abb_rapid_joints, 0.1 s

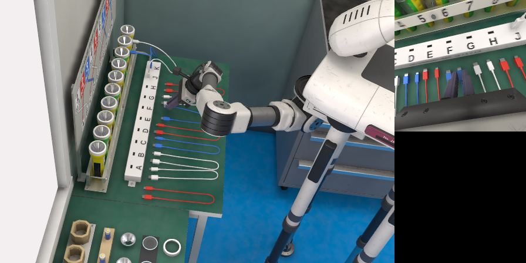R joints -64 108 104 131 122 75 74, 712 74 827, 49 29 -82, 50 -86 -1, 11. Torso joints 560. Base. Camera 24 1297 2285, 28 -60 -75, -84 -53 12
MoveAbsJ [-63.7,107.5,104.1,131.0,121.7,75.1,73.8], vmax, fine, tool0;
g_MoveTo 11.4;
Set_torso [560.2];
Set_base [0.0,0.0,0.0];

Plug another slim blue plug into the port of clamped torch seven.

MoveAbsJ [-64.4,108.5,100.5,130.3,118.2,76.0,76.2], vmax, fine, tool0;
g_MoveTo 0.0;
Set_torso [561.3];
